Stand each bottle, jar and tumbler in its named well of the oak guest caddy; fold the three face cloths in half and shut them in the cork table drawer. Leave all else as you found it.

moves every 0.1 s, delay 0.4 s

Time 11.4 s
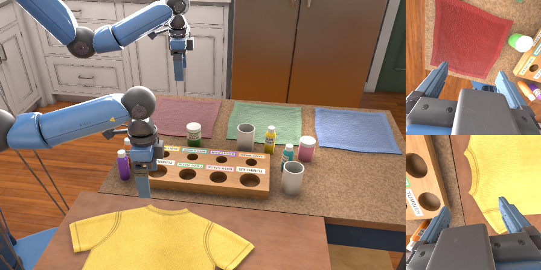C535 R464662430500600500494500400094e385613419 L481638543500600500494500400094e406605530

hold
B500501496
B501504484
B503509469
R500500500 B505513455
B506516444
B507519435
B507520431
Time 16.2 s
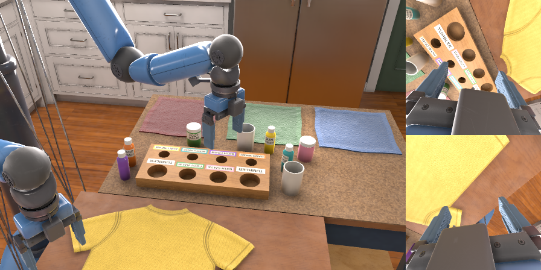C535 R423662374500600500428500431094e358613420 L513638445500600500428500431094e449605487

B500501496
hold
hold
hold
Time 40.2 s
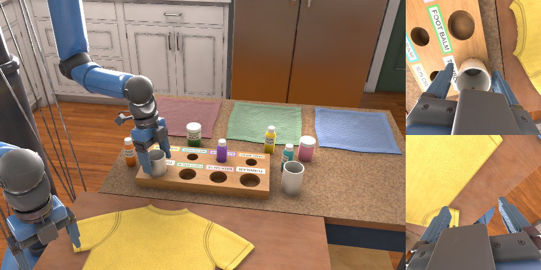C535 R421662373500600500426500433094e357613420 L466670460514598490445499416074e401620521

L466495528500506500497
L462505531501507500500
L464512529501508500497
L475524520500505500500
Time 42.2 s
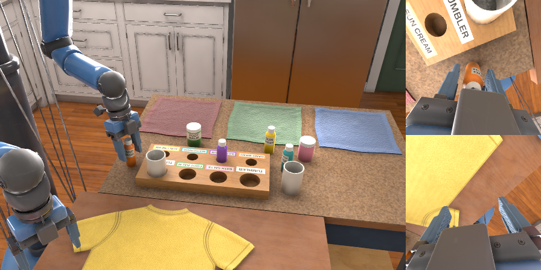C535 R421662373500600500426500433094e357613420 L444676478513599489434500425047e381612542

hold
L500500500500500500497
hold
L500499501500500500497
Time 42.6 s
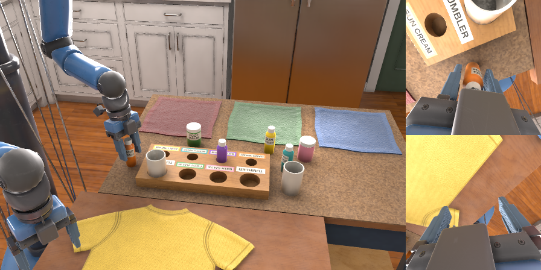C535 R421662373500600500426500433094e357613420 L444676478513599489434500425041e381612542

hold
L500500500500500500497
hold
L500500500500500500497
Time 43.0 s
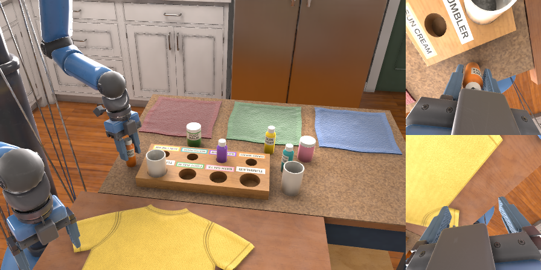C535 R421662373500600500426500433094e357613420 L444676478513599489434501425035e381612542

hold
L500500500500500500497
hold
L500500500500500500497
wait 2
L500492500
L500484500
L500476500
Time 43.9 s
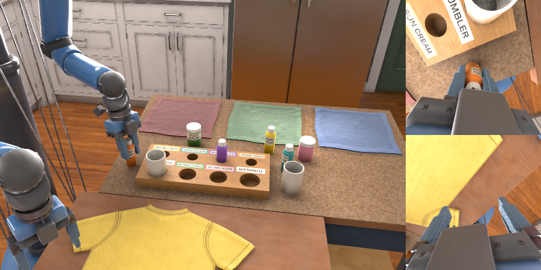C535 R421662373500600500426500433094e357613420 L444676478513599489434500425031e381612542

L503471500
L514469499500499500500
L527470497500497500500
L538477496500495500500
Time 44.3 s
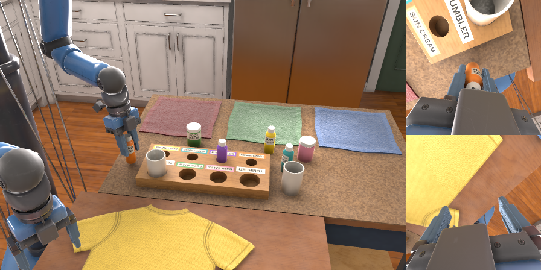C535 R421662373500600500426500433094e357613420 L444672478513599489434500425031e381612542

L545483495500495500500
L548486495500495500500
L548487495500495499500
L548487496500495499500
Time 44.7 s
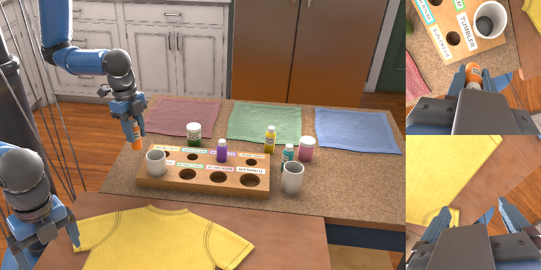C535 R421662373500600500426500433094e357613420 L452659477513599489436500423031e383614536

L547486496500495500500
L547486496500494500500
L547488495500494499500
L548490495500495499500
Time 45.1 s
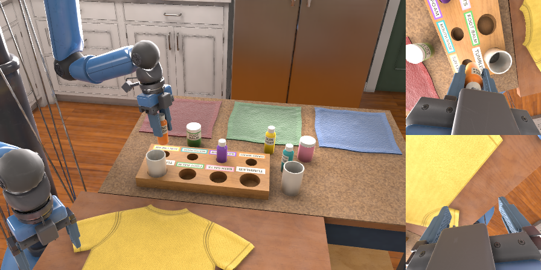C535 R421662373500600500426500433094e357613420 L473653475514598490442500419031e397619521

L548491496500495500500
L548494496500496500500
L548496495500496499500
L549497495500496499500
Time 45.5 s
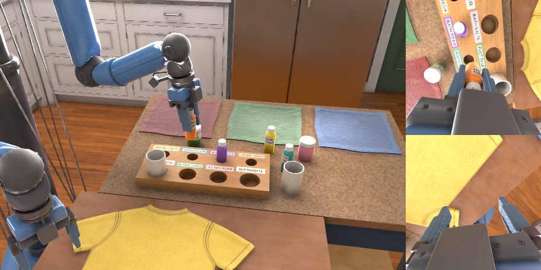C535 R421662373500600500426500433094e357613420 L494647473515598491449500414031e415620510

L549499495500496499500
L547505495500496499500
L542513495500496500500
L527525497
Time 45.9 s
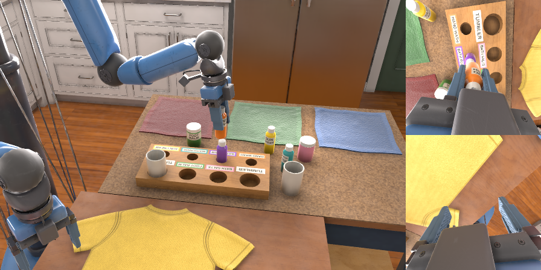C535 R421662373500600500426500433094e357613420 L516645471515598492455500411031e434616503

L511535499
L501536500
L498530500
L498522500
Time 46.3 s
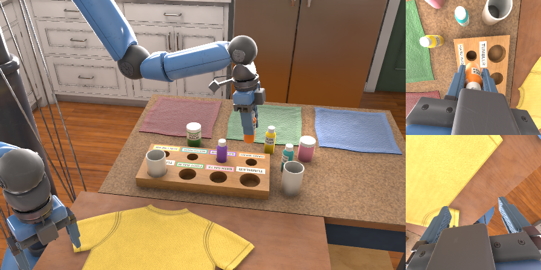C535 R421662373500600500426500433094e357613420 L535649469515599493460500408031e451608499

L499514499
L500507499
hold
hold
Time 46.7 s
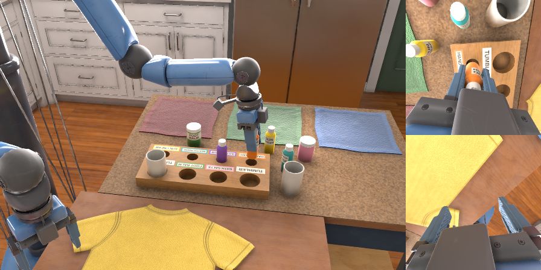C535 R421662373500600500426500433094e357613420 L537662469515599493460500408031e452608499

hold
hold
hold
L499501501
L499504501
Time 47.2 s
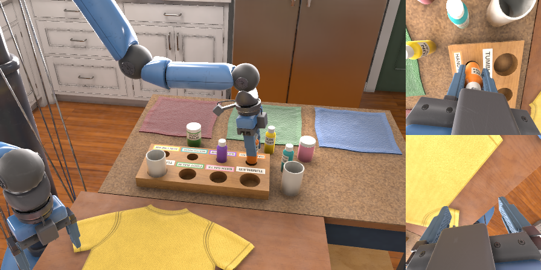C535 R421662373500600500426500433094e357613420 L537666469516598493460500408031e452608499

L500505501
L500504501
L500503500
L499504500
L499504500
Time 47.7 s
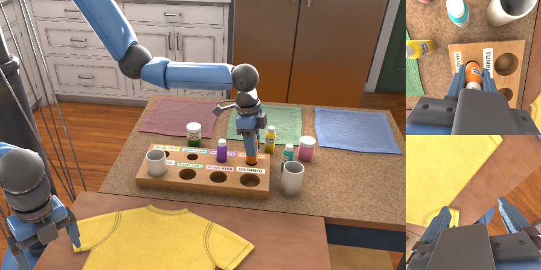C535 R421662373500600500426500433094e357613420 L536667469516598493460500408031e451608499

L500504500
L500504500
L500504500
L500504500
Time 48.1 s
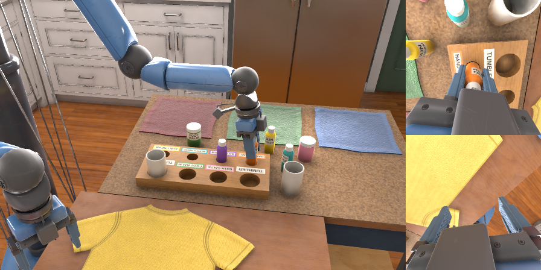C535 R421662373500600500426500433094e357613420 L536669469516598493460500408031e451608499

L500504500
L499504500
L499504500
L500504500
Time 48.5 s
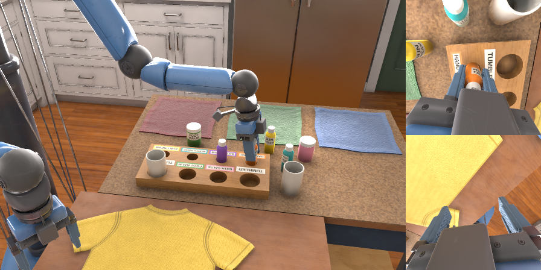C535 R421662373500600500426500433094e357613420 L536671469516598493460500408031e452608499

L500504500
hold
hold
L499502501500500500519
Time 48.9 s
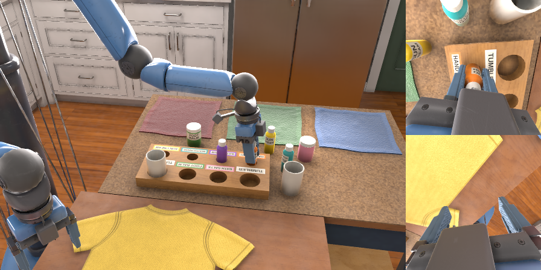C535 R421662373500600500426500433094e357613420 L536674469516598493460500408031e452608499

hold
hold
hold
hold
hold
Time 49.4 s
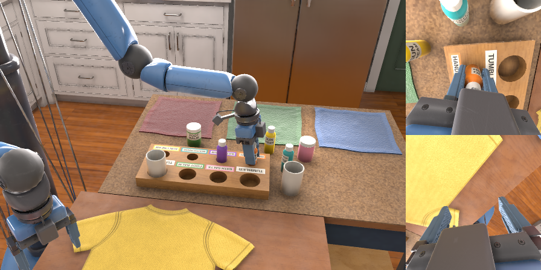C535 R421662373500600500426500433094e357613420 L536674469516598493460500408031e452608499

hold
hold
hold
L500493500
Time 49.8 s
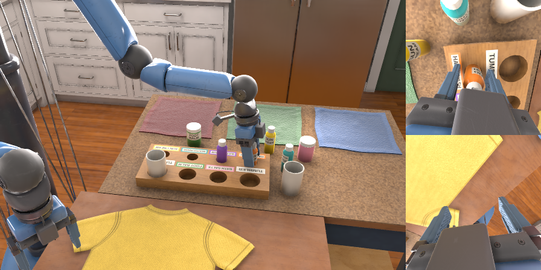C535 R421662373500600500426500433094e357613420 L536675469516598493460500408050e452608499

L500485500
L500478500
L500472500
L501465501
L503462505500499500500
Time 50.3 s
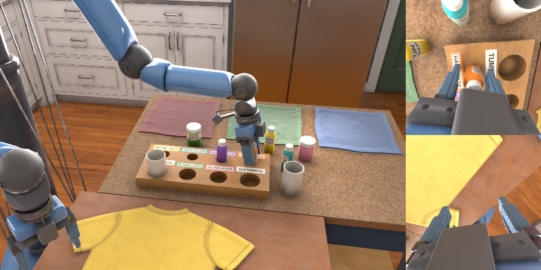C535 R421662373500600500426500433094e357613420 L536674469516598493460500408050e451608499

L512472516500496499500
L523485528499494498500
L528495536499492498500
L529502537499492498503
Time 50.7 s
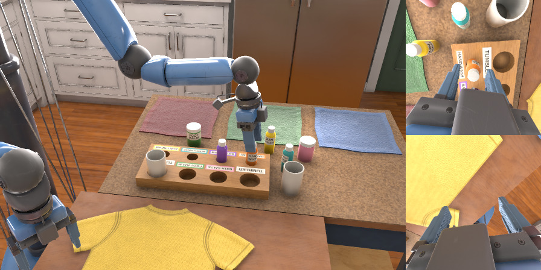C535 R421662373500600500426500433094e357613420 L537659469516598493460500408050e451608499

L527512534500492498500
L522522528500493498500
L513531517
L505535508
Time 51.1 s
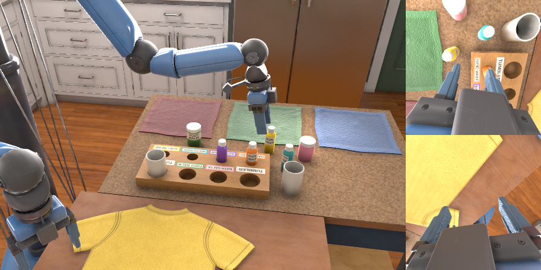C535 R421662373500600500426500433094e357613420 L545654480519598493468500405050e456606502

L501533502
L500526500
L500519499
L499513500
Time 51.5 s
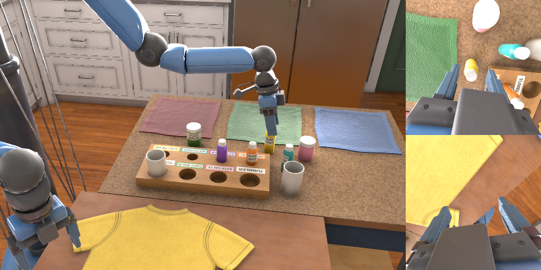C535 R421662373500600500426500433094e357613420 L555665492522598495477500403053e463602506

L499506500
hold
hold
L500499500500500500497
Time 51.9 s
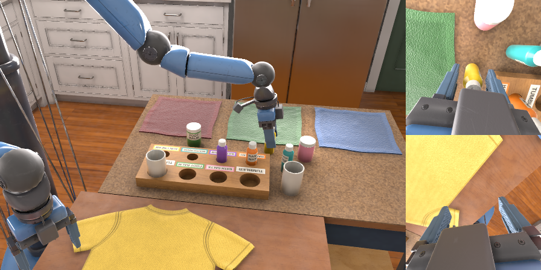C535 R421662373500600500426500433094e357613420 L555675492522597495476500403053e465600506

hold
L500500500
hold
L500499500500500500497
hold
L500500500500500500497
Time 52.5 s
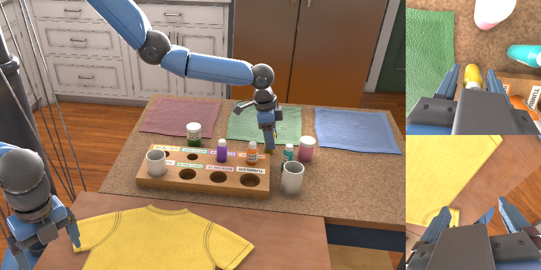C535 R421662373500600500426500433094e357613420 L555676492522597495476500403053e465600506

hold
L500500500500500500497
hold
L499499500500500500497
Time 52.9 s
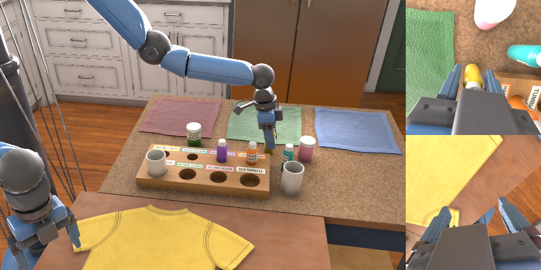C535 R421662373500600500426500433094e357613420 L555676492522597495476500403043e465600506

hold
L500500500500500500497
L500500500
L500499500500500500497
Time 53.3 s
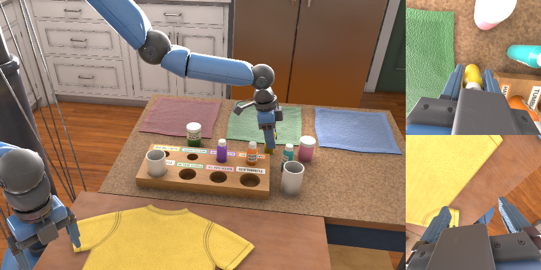C535 R421662373500600500426500433094e357613420 L555676492522597495476500403037e465600506

hold
L500500500500500500497
hold
L500500500500500500497
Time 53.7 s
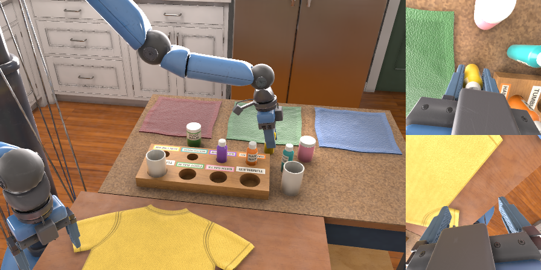C535 R421662373500600500426500433094e357613420 L555676492522597495476500403031e465600506

hold
L500500500500500500497
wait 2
L500493500
L500485500
L499477500
L496472500
L485472500
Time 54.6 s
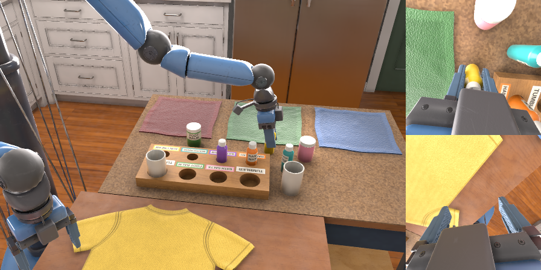C535 R421662373500600500426500433094e357613420 L555676492522597495476500403031e465600506

L472476499
L460487498500501500500
L453496498
L451500498500501500500
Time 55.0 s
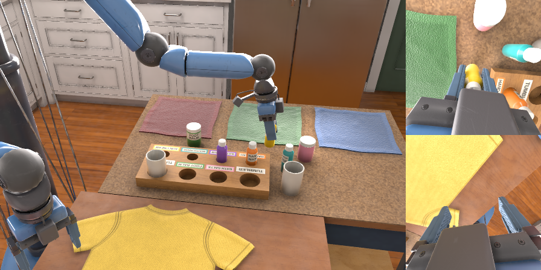C535 R421662373500600500426500433094e357613420 L554667492522597495476500403031e462602506

L451500498
L451501497500501500500
L452502496
L452501494500502501500
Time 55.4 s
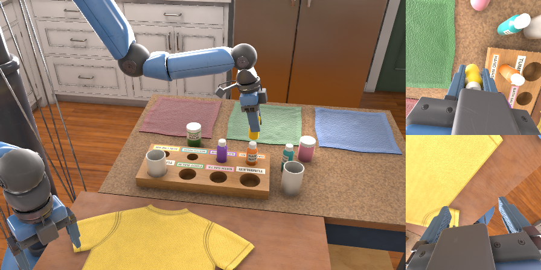C535 R421662373500600500426500433094e357613420 L538661491522597495476500403031e447612507

L452500492
L452500491500502501500
L453501490
L453500489500502500500
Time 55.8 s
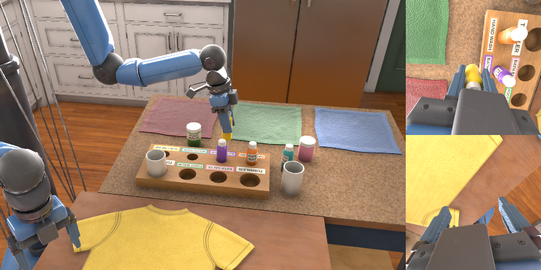C535 R421662373500600500426500433094e357613420 L520661490523597494475500403031e427618510

L454500488
L457501489499502500500
L460502490
L468506492500501501500
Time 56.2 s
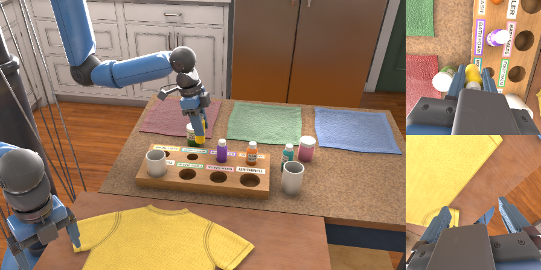C535 R421662373500600500426500433094e357613420 L496661486522597494472500404031e409620513

L478511494
L488513497
L495511499
L499506499
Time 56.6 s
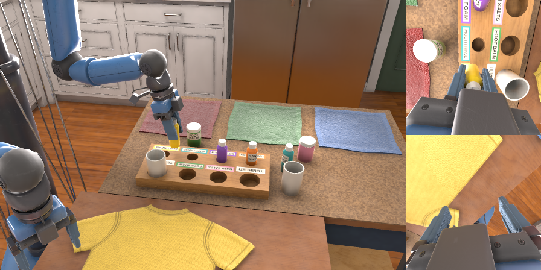C535 R421662373500600500426500433094e357613420 L477661481522597493469500405031e394619521

hold
L500500500
hold
hold
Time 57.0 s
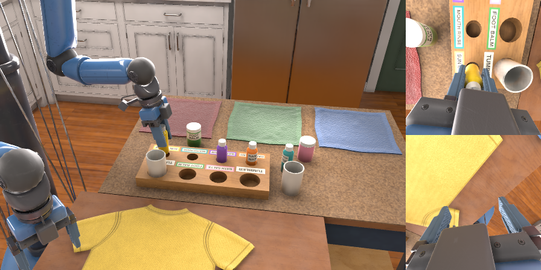C535 R421662373500600500426500433094e357613420 L471666480522597493469500405031e390618525

L500502500
L500504500
L500505501
L500504501
L500504500
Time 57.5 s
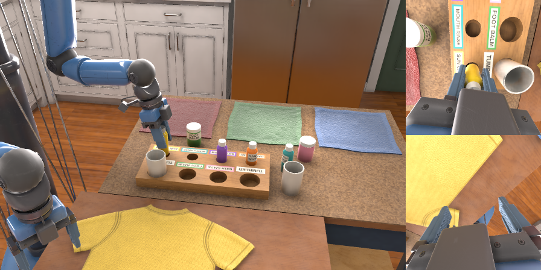C535 R421662373500600500426500433094e357613420 L470667480521597493469500405031e390618525

L500505500
L500505500
L500505500
L500504500
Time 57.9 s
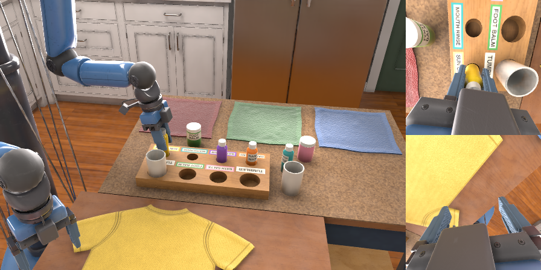C535 R421662373500600500426500433094e357613420 L471669480521597493469500405031e390618525

L500504500
L500505500
L499505500
L499504500
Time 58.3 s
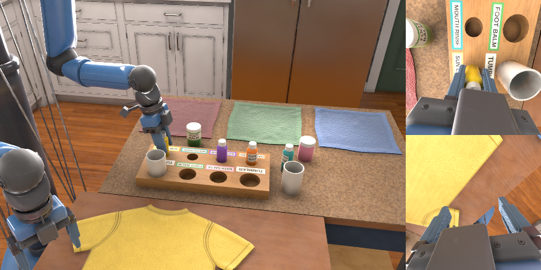C535 R421662373500600500426500433094e357613420 L471672480521597493469500405031e390618525

L500504500
hold
hold
hold
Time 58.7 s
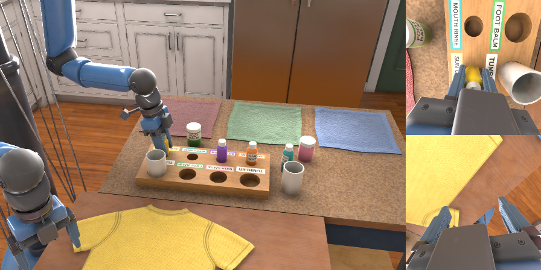C535 R421662373500600500426500433094e357613420 L471674480521597493469500405031e390618525

L500502500500501500519
hold
hold
hold
hold
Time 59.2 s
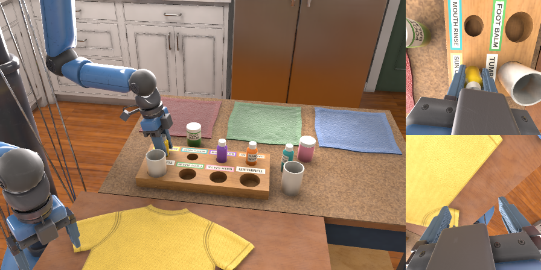C535 R421662373500600500426500433094e357613420 L471674480521597493469500405031e390618525

hold
hold
hold
hold
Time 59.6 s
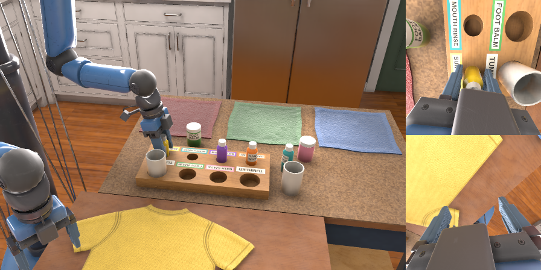C535 R421662373500600500426500433094e357613420 L471675480521597493468500405040e390618525

L500493500
L500485500
L500477500
L500470501
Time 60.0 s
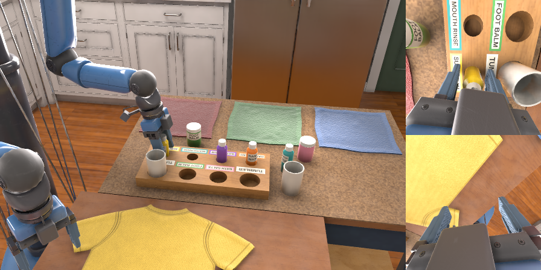C535 R421662373500600500426500433094e357613420 L471675480521597493468500405050e389618525

L502463503
L506462506500499500506
L516475518500498501500
L526491530501497502512
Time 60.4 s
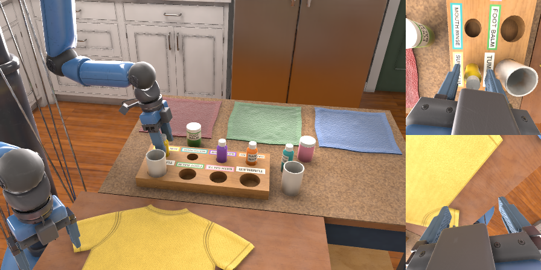C535 R421662373500600500426500433094e357613420 L471667480521597493468500405050e390618525

L531501535501496502500
L532505536501496502513
L530512535501496502500
L527520531501496502500
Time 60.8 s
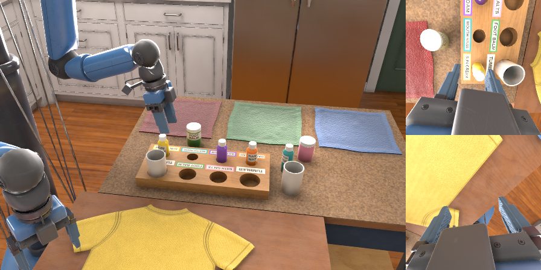C535 R421662373500600500426500433094e357613420 L474655484521597493469500405050e392619521

L519529522
L510535511
L504535504
L501529501
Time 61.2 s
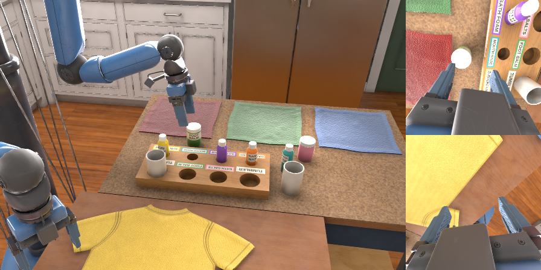C535 R421662373500600500426500433094e357613420 L487657499518598495475499403068e401620515

L499521500
L499514500
hold
L500501500
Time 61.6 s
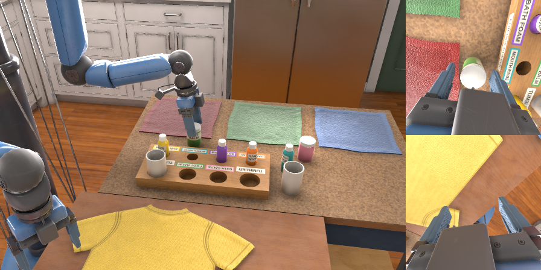C535 R421662373500600500426500433094e357613420 L493671505517598496477500403068e404620514

hold
hold
L500500500500500500497
hold
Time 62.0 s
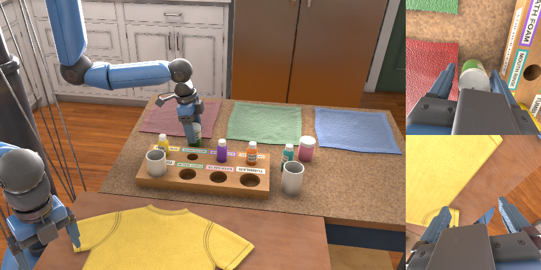C535 R421662373500600500426500433094e357613420 L493677505517598496477500403068e403620514

hold
L500500500500500500497
hold
L500499500500500500497
hold
L500500500500500500497
hold
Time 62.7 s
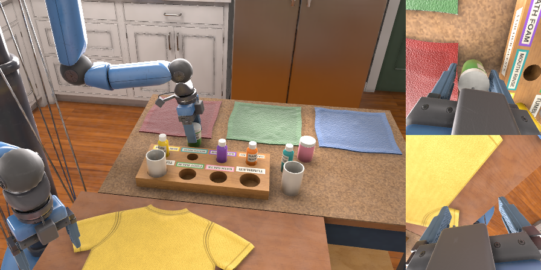C535 R421662373500600500426500433094e357613420 L493677505517598496477500403063e403620514

L499500500500500500497
hold
L500499500500500500497
hold
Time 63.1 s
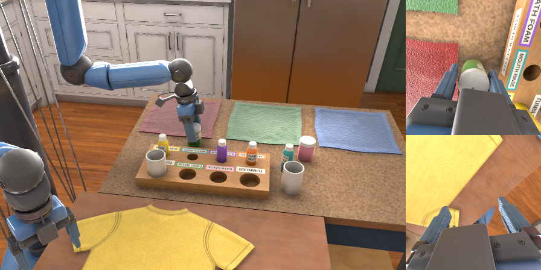C535 R421662373500600500426500433094e357613420 L493677505517598496477500403057e403620514

L500500500500500500497
hold
L500500500500500500497
hold
